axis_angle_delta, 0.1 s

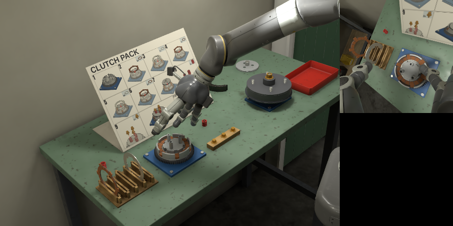R 618 109 133, 48 37 -80, 2 -91 -42, 112, tips 0 -69 176, 30 125 157, 0 66 178, -30 124 158. Base. Camera 55 1055 897, 42 -72 -55, -88 -46 -7

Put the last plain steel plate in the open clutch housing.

position: 0.7 1.5 1.3; rotation: 0.40 0.54 -0.74 16.9; gripper: 11.1; thumb: 0.0 0.1 0.0; index: 0.0 0.0 0.0; middle: 0.0 0.0 0.0; ring: 0.0 0.1 -0.1
base: 0.0 0.0 0.0
